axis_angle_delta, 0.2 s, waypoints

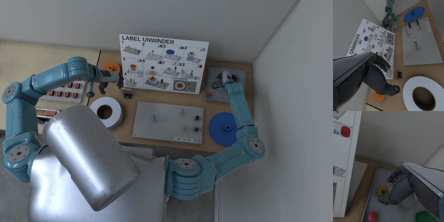R 575 -409 44, 13 35 -93, 94 -35 0, 32, tips 15 15 124, 15 79 125, 6 43 74. L 404 95 218, -11 16 -98, -59 78 19, 60, tips 15 -9 124, 21 -84 125, 4 -84 126. Base. Camera 34 -185 1077, 32 3 -95, 10 -100 0

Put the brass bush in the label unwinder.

right position: 0.0 0.0 0.0; rotation: -0.65 -0.14 -0.75 0.1; thumb: 0.0 0.0 0.0; index: 0.0 0.0 0.0; middle: 0.0 0.0 0.0
left position: -2.7 0.4 -4.6; rotation: 0.17 0.14 -0.98 8.2; thumb: 0.0 0.0 0.0; index: 0.0 0.0 0.0; middle: 0.0 0.0 0.0
base: 0.0 0.0 0.0
